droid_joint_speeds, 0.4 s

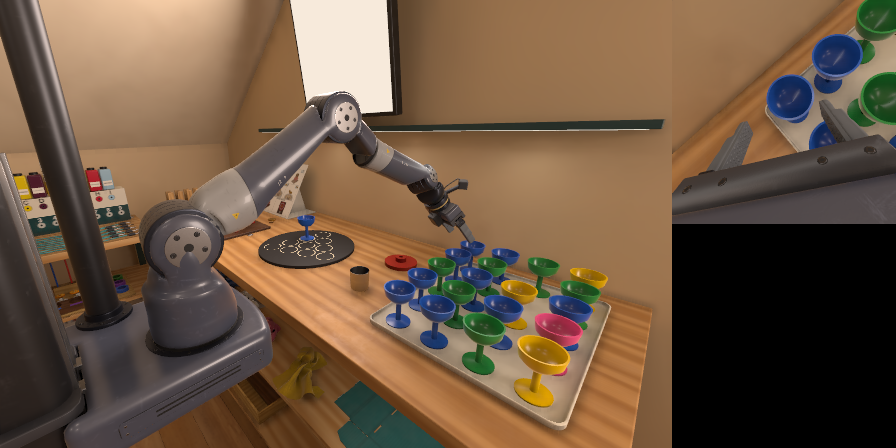R joints 7 64 49 -25 32 38, 794 -137 133, 56 -29 -77, -46 -89 0, 87. Torso joints 581. Base. Camera -67 -523 445, 64 70 -30, 73 -68 -2

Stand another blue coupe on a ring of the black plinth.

[0.28, 0.38, -0.74, 0.18, 0.28, -0.23, 0.21, 0.000, 0.000, 0.000, 0.000]
